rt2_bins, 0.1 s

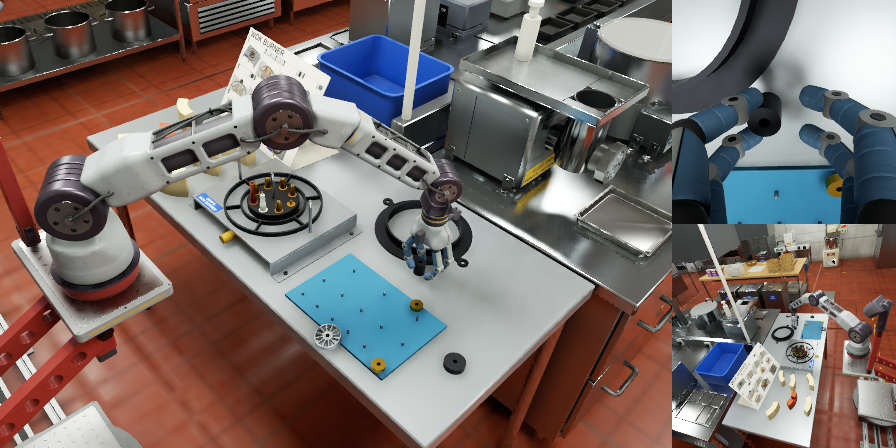R 884 -391 32, 1 1 -100, 0 -100 -1, 28, tips 18 -24 147, 18 20 146, -18 21 147, -18 -27 147. Base. Camera 31 -973 1012, 52 55 -65, 74 -67 3

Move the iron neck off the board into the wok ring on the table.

0 121 125 139 128 128 133 246 129 129 127 128 126 127 128 126 127 128 130 127 128 128 128
